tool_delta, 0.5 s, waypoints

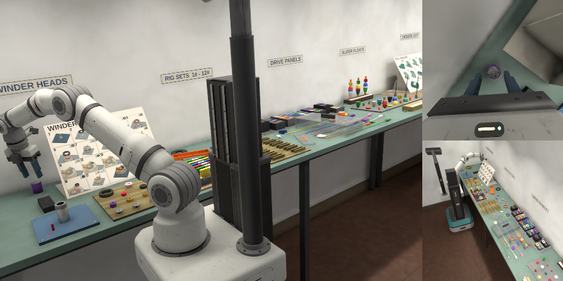R -729 437 1211, 5 98 22, 98 0 -22, 51. Base. Camera 509, -2 28 96, 100 8 0

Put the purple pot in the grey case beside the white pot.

R493502534500501500500
